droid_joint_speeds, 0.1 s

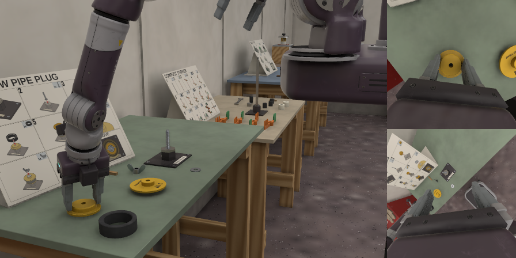R joints -4 -18 6 144 0 23 -136, 333 -167 397, 43 3 -90, -57 -77 -30, 94. L joints 21 67 20 74 65 20 61, 528 290 25, 28 -23 -93, -60 -80 2, 52. Torso joints 865. Base. Camera -20 970 395, 37 -89 -25, -92 -38 -1

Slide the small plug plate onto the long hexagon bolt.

[0.00, 0.00, 0.00, 0.00, 0.00, 0.00, 0.00, 0.00, -0.01, -0.25, -0.08, 0.26, -0.17, 0.03, 0.19, 0.55, 0.000, 0.000, 0.000, 0.00]
